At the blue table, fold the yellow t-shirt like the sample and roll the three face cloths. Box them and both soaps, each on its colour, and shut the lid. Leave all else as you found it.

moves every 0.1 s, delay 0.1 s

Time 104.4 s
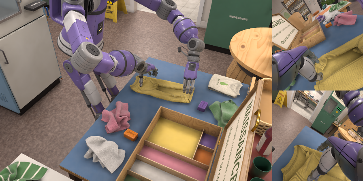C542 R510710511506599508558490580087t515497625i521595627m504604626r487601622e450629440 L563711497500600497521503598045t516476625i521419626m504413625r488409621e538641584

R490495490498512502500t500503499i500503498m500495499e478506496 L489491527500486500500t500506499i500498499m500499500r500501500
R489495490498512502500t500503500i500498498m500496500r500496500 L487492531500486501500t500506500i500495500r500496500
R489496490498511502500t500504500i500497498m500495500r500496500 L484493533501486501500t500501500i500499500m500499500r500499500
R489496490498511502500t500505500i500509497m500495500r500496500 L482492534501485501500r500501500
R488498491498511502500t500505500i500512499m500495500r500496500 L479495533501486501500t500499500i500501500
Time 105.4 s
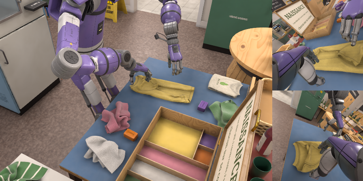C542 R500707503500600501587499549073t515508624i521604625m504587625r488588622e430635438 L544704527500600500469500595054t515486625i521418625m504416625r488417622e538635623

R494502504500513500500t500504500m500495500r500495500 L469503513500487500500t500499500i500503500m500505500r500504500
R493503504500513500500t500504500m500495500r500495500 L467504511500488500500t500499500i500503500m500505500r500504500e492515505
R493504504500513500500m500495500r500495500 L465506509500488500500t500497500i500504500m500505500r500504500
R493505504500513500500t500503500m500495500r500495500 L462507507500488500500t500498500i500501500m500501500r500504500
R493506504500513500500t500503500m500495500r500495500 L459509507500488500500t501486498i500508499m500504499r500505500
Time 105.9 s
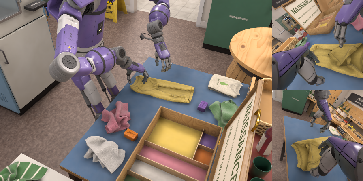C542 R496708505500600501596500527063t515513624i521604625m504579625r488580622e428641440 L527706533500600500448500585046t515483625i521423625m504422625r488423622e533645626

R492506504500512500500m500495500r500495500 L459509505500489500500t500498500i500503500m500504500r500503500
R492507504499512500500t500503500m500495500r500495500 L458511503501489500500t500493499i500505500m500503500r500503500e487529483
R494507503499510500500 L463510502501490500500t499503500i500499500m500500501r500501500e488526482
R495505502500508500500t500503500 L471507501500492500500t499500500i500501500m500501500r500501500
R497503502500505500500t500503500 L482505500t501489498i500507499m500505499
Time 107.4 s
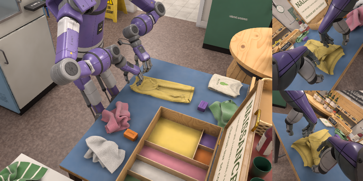C542 R492712507500600500600500503043t515522624i521589625m504571626r488572622e426648443 L504711534500600500431500572034t515478624i521429625m504428625r488428622e526660618

Ri500489500
Rt500498500i500498500m500502500r500502500
R500500499i500496500 L500500499500502500500
R500500499500499499500t500498500i500498500m500502500 L500501498500503500500
R501501498500498499500t500496500i501500500m500504500r500504500 L500501497499505499500
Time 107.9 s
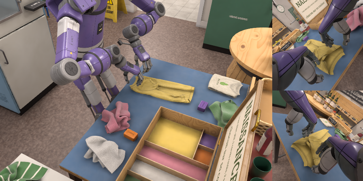C542 R492712507500600500600500503038t515521624i521575626m504573626r488574622e426648443 L504711534500600500432500573034t515478624i521429625m504428625r488428622e526660618

R501502498500497498500t500499500i501500500m500501500r500501500 L500502495498507499500
R501502498500497498500t500494500i500505500m500506500r500506500 L500502495498508498500
R501502499500497498500t501499500i500501500m500501500r500500499 L500502496498508498500
R501502499500497498500t501497500i500503500m500503500r500503500 L501502498498507499500
R500503499500498498500t500502500i500499500m500498500r500499500 L501502499499505500500
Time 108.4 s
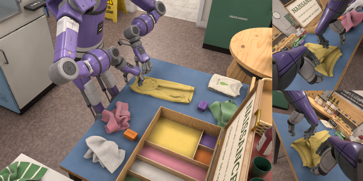C542 R493712506503600500600497508047t515516624i521577626m504578626r487578622e425647443 L503712532503600497440504580034t515478624i521429625m504428625r488428622e527659619

R500503500r500499500 L500503500499503500500t500497500i500501500m500501500
R500503500 L499503499t500501500i500499500m500501500
R500503500t500502500i500499500r500496500 L500503500t500501500m500499500
R500503500t501513498i500492499m500496499r500495500 L500503500t500501500i500500501m500500501r500501500
R500503500t500503500i500496500m500496500r500497500 L500503500t500497500i500502500m500501500
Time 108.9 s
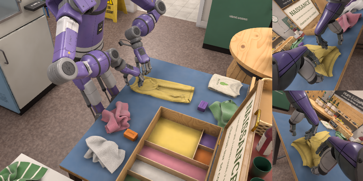C542 R493714506505600500599495510043t515518624i521576626m504576626r488576622e424647443 L504714532503600496444505583034t515478624i521428625m504429625r488428622e527658620

R500502500t500507499i500495499m500496499r500498500 L500502500t500501501i500501500m500501500
Rt500497501i500501500m500499500 L500501500t500500501
Rt500505499i500496499m500498499r500499500
Rt500497501i500500501m500499501
hold
hold
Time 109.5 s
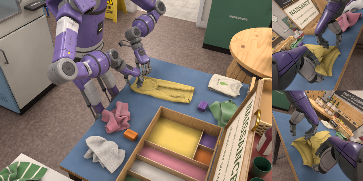C542 R493715506505600500599495510031t515525624i521570625m504571625r488572622e424648443 L504715532503600496444505583033t515477625i521429625m504429625r488429622e526659620

R500504500 L500503500
R500508500e502501500 L500508500e500501498
R500511500 L500511500
R500511500 L500511500
R499512500 L500511500
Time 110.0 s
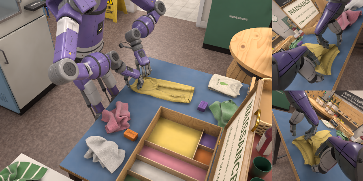C542 R493718506505600500599495510033t515523625i521571626m504571626r488572622e424648443 L504718532503600496444505583033t515477625i521429625m504429625r488429622e526659620

R500511501 L500511500
R500508500 L500508500
R500503500
Ri500501500m500501500
Lm500499500
Rt500501500i500500499m499500500r500498500 Lt500498499i500501500m500501500r500501500
Rt500502499 L500502500
R501502500t500503499i500499500m500499500r500499500
Rt500506499r500495500 L500501499t500498500i500501500r500505500
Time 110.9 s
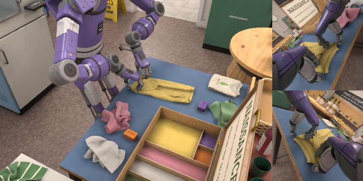C542 R493721506505600500599495510032t515523625i521570625m503570625r488570622e424650444 L504721532503600495444506583030t515476624i521430625m504430625r488429622e525660620

R501501500t501520495i499491498m501495499 Lt501489498i500506499m500502500r500505500
R501501500t503533487i499483494m501491497 L501502499t500499500i500503500m500503500r500502500
Rt505536482i499478492m500488496r500497500 Lt500494499i500504499r500503500
R501501499t503523488m500490497r500497500 L501501500t502480493i500513496m500507498r500503500
Rt503519490i500484495r500496500 L501501500t504464483i499521492m500511496r500503500
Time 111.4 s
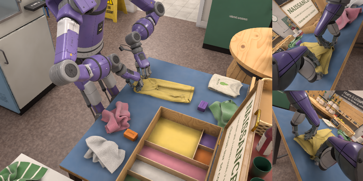C542 R494722506505600500599495510000t517547618i520560622m504561622r488565622e425651445 L504721531503600495444506583021t515470623i521434625m504433625r488434622e525661620

R502500500t503518491m500494499r500496500 L501501499t504468483i499520492m500511496r500503500
Rt502514493i500484495r500496500 L501501499t504475486i499517493m500508497r500503500
R501501500t501514494i499485495r500496500 L501501499i500518493m500507498r500503500
R501501500t501511495i499487496m501496499r500497500 L501501499t504475486i500520493m501507498r500503500
R502501500t501511496r500497500 L501501499t504474485i500521492m501508498r500503500
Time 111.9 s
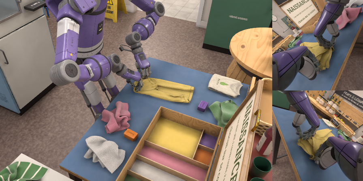C542 R494721506505600500599495510000t517548619i521560624m504557623r488558622e425651445 L504722530503600495444505583000t516455619i521441623m504442622r488440621e525661619

L501501499i499522491m501509497r500503500
Rt502518491i499483494m500494498 L501501499t503473485m500509497r500503500
R502501500t502519490i499482493m500493497r500499500 L501501499t502472484m500510496r500503500
Rt503526484i499477490m500490496r500499500 L501501498t502470483i495522490m500510496
R502502500t503527483i499476489r500499500 Lt502470482i495523490r500502500
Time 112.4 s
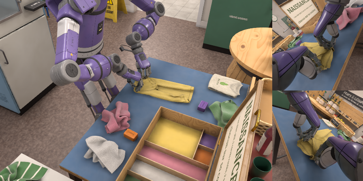C542 R495721506505600500599495510000t517548620i521560625m504557624r488556622e426651445 L505721530503600495444505583000t519455620i525442624m504444623r488445621e525660619

Rt504527483m501490496r500499500 Lt502470482i496524489m501509496
Rt505528483i502475489r500499500 L501502499i498526488r500501500
R501501500r500499500 Lt504470481m501509496
Rm500489495r500499500
Rt504528482i499474488r500499500 Lm500507497r500501500
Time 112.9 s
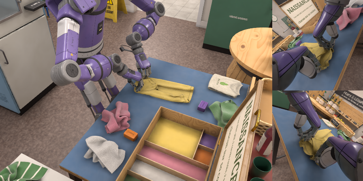C542 R496721506505600500599495510000t517549620i520560625m505556624r488554622e426651445 L505721529503600495444506583000t518454621i522441625m505447622r488447621e525660618

Rr500499500 L500502500i497527488
Rr500499500 Lt503470481
Rt503528482 L500501500m500503499
R501499501501499501500r500499500 L501499500t504470481i498528487m500503499r500501500
R501495500 L502495500501500500500
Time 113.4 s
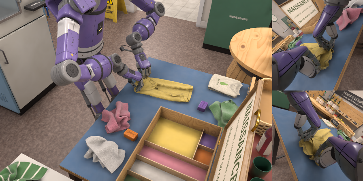C542 R496721506505600501599495510000t518549620i522560625m504554624r488553622e426651445 L505721529503600495444505583000t517452620i521440626m505452621r488448621e526660618

R502490499501500501500t503528482i497474488m501490495 L503491499501500501500m500504498
R504487499 L504487499501500502500i498529486r500501500e508491497
R506485498500500502500t503528482 L505485498
R507483497500500502500i496474488 L507483497501500502500i498530486
R508482497501500502500r500499500 L508483497501500502500
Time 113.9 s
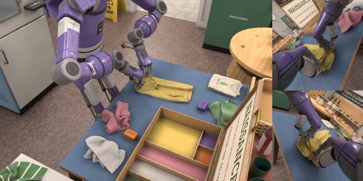C542 R498715505503600501599497510000t519550620i523560625m504553624r488552622e428649443 L507715529501600496444503583000t516451620i521440626m504453621r488450621e528658618

R509482497501500502500t502528482e510487495 L509482496501500502500t505471482
R512481496501500503500i496473488e512486494 L511481495501500502500
R514481494501500503500m501490495e513487495 L514480494501500503500
R515482494501500503500t503529481 L515482494501500503500t505471481
R517482493501500503500i497473487r500499500 L517482494501500503500
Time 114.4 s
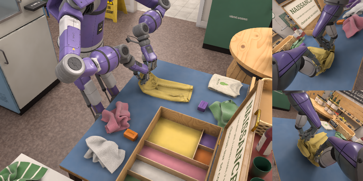C542 R504705503498600503599502510000t518549620i522559626m504553624r488551622e434641441 L513705526496600498444499583000t516450620i521439627m504454621r488450621e534650617

R518483493501500503500 L518483493501500503500r500501501
R518486493502500503500 L518486493501500503500
R519487493502500503500 L519487492501500503500
R519489493501500503500 L519489493502500504500e508484496
R520490492501500504500 L521489492502500504500e508484495
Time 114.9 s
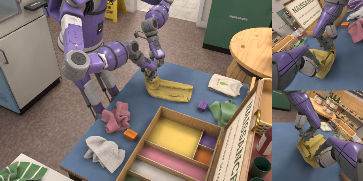C542 R512698500493600505599506510000t518550620i522559626m504553624r488550622e439638440 L522698523491600500444495583000t516450620i521439627m504454621r488451622e537644616

R521491492502500504500 L521490492501500503500e506487495
R522491491502500503500 L522492491501500503500e505490495
R521493492501500503500 L521494492501500503500e504491494
R517496493 L517496493501500503500
R513497495501500502500 L513496495
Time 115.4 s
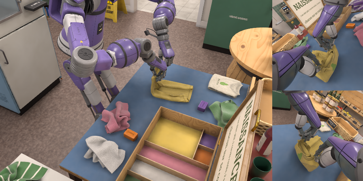C542 R524694496486599507599513511000t518550620i522559626m504553624r488550622e448633441 L533694519484599503445489583000t516450620i521439627m504454621r488451622e540637613

R506498497 L507498497
R502499499500500500500
hold
hold
hold
hold
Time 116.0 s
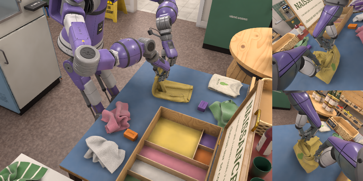C542 R525693495486599508599514511000t518550620i522559626m504553624r488550622e450633441 L535693518484599503445489583000t516450620i521439627m504454621r488451622e541637612

R500499500 L500499500
Re501501497 Le503502500
Re502505495 L500499500e505506499
R500500500e503511494 Le507511499
Re503513494 Le508513499
Re503515493 Le509515498
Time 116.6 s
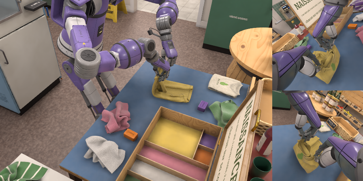C542 R525693495486599508599514511000t518550620i522559626m504553624r488550622e450635440 L535693518484599503445489583000t516450620i521439627m504454621r488451622e542639612

Re504515494 Le509515498
R500499500e504514494 Le508514498
Re504513495 L500499500e507513497
R500500500e503512496 Le506512497
Re503510497 L500501500e504510498
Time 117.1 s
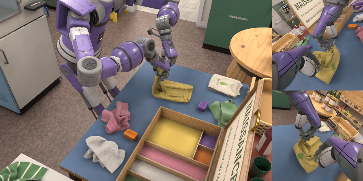C542 R525693495486599508599513511000t518550620i522559626m504553624r488550622e453644436 L535693518484599503445489583000t516450620i521439627m504454621r488451622e547648611

R500501500 Le503506498
hold
R500501500
hold
hold
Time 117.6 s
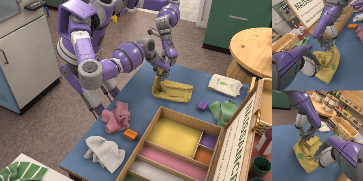C542 R525693495486599508599513511000t518550620i522559626m504553624r488550622e453646436 L535693518484599503445489583000t516450620i521439627m504454621r488451622e548649611

hold
R501501500 L501501500500500501500
R505501498501500501500 L505501498501500502500
R510501495501500502500 L511501496501500503500
R516501493501500504500 L516501494502500504500
R521502491502500505500 L521503493502500505500
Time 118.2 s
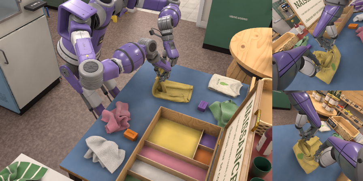C542 R527694494484598509598515511000t518550620i522559626m504553624r488550622e454646436 L537693518482598504445487583000t516450620i521439627m504454621r488451622e548649610

R523504490502500505500 L523504492502500505500
R523505490502500505500 L524505491502500505500
R523506490502500506500 L524506491502499506500
R523506490502500506500 L523507491502499506500
R522508491502500506500 L522508491502500506500
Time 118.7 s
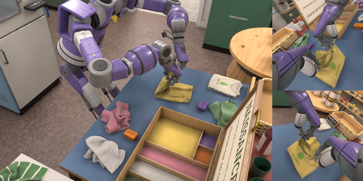C542 R539696489473595512596526512000t518550620i523559626m504553624r488550622e466647441 L549696513471595508447477582000t516450620i521439627m504454621r488451622e549650604

R521510491503500506500 L522509492502500506500
R521512491503500506500 L521511492502500506500
R520512492502500505500 L519512492502500506500
R516511494501501504500 L516511494502500504500
R512508496501501504500e513499509 L512509496502500503500
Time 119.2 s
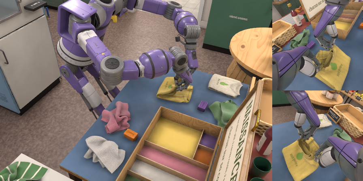C542 R549700485464592516593534513000t518550620i523559626m504553624r488550622e474648447 L559700510461591511450469581000t516450620i521439627m504454621r488451622e549651598

R506505497 L506505498
hold
R500500500
hold
R501500500 L501500500
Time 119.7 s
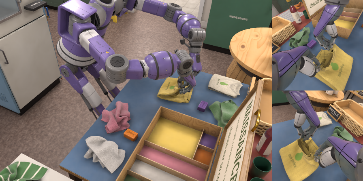C542 R552703484460590518592538513000t518550620i523559626m504553624r488550622e478648449 L562703509458590513451466580000t516450620i521439627m504454621r488451622e549652594

R503502499 L503502499500500501500
R505504498501500501500 L506504497501500502500
R508507496501499503500 L509508497501500503500
R510510495501500504500 L511509497501500503500
R511511495501500504500 L511511497501500503500
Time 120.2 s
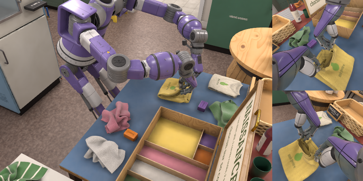C542 R554704483458589518591540514000t518550620i523559626m504553624r488550622e481649453 L564705508456589513452464580000t516450620i521439627m504454621r488451622e548653590

R510511495501500503500 L511511496502500503500
R509511495502500503500 L510512496502500503500
R508512496502500503500 L509512497501500503500
R508513496501500503500 L508512498501500503500
R507512497500500502500 L507512498501500502500t504472482
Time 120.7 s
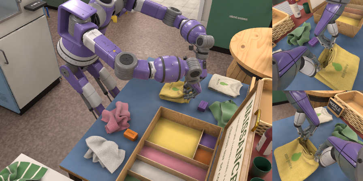C542 R559710481453586521588545515000t518550620i523559626m504553624r488550622e488651460 L569711506450585516455459579000t516450620i521439627m504454621r488451622e547655582

R505508498t501520489i497478491m501493497r500502500 L505507498t503480489i499525490m500500501r499498500
R503503498t498501499i498490496m501500499r500506500 L504503499t500498499i499513496m500494503r499494500
R502500499499500498500t497487504i498498499m500505501r500508500 L502500500499500498500t500513503i502504498m500489504r500492500
Rt496485504 L501500500t500514504i504505499
R500499499499500498500t496481504i499501499m500507501r500506500 L501499501499500497500t499518504i502500498m500488503r500493500e502497506
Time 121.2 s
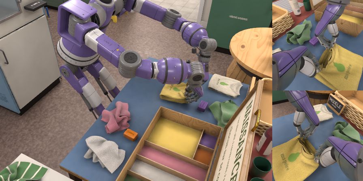C542 R561713480453586520588545514000t517543622i521558626m504557625r488557622e489652462 L572713506450585516455459579000t516457622i520441626m504447624r487444622e546655581

R501499500499500497500t499491502i500502500m500503501r500503500 L501499500499500497500t499510502i501498500m500495501r500496500e503496505
R501499499499500497500t500495500i500505500m500504500r500505500 L501499500t500506500i500494500m500495500r500494500
R500499499499500498500t501500500i500503500m500502500r500502500 L500500500499500498500t500501500i500497501m500498500r500497500
R501498499499500498500t500497500i500505500m500504500r500505500 L501498499499500497500t500503500i500495500m500495500r500495500
R502499500499500497500t500498500i500502500m500502500r500502500 L502499500499500497500t500501500i500497500m500497500r500498500
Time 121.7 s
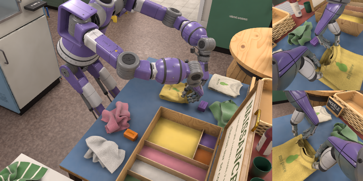C542 R561713480456588519590542514017t515531625i521562625m504563625r488563622e488652460 L572713506453587515453462580017t515470624i521438625m504438625r487437622e547654582

R503500498498500493500t500496500i500504500m500504500r500504500 L504499499497500494500t500503500i500496500m500496500r500496500
R505500496496500490500t500498500i500502500m500502500r500501500 L507500499496500490500t500502500m500498500r500498500
R508500495495500488500t500496500i500504500m500503500r500503500 L509500498495500488500t500503500i500497500m500497500r500497500
R511501494495500488500t500498500i500502500 L511501497495500488500
R512501493496500488500t500497500i500503500m500503500r500503500e493499493 L513501497495500489500t500503500i500497500m500497500r500497500
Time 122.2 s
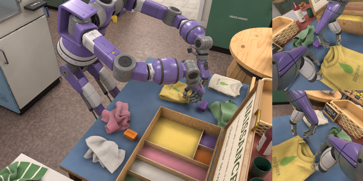C542 R565713478470594514595529512027t515526625i521568625m504568625r488568622e483653456 L576713505468594509448474582026t515474625i521432625m504432625r487432622e547654588

R512500493496500489500 L514500497496500489500
R512497493496500490500t500498500i500502500m500502500r500502500 L514497497496500489500t500502500
R512495494496500490500t500498500i500502500m500502500r500502500 L514495496496500490500t500502500i500499500m500499500r500498500
R509491495496500490500 L510492498496500491500
R505489497496500491500r500501500 L506488500496500491500t500502500i500499500m500499500
